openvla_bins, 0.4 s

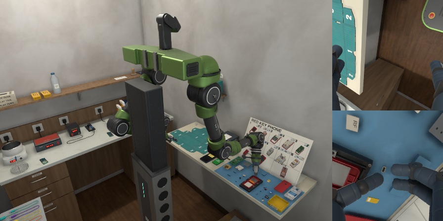R 584 402 1476, 16 88 45, 32 -47 82, 10, tips 0 -14 129, 12 13 131, -12 13 131. L 19 267 1649, 39 67 63, -64 69 -34, 126, tips 0 75 145, 12 -74 147, -12 -74 147. Base. Camera 1931, -6 -91 -41

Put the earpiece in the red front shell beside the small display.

126 128 126 163 214 156 20 128 128 128 128 128 128 128 128 128 128 128 128 128 128 128 255 128 128 128 128 128 128 128 128 128 128 128 128
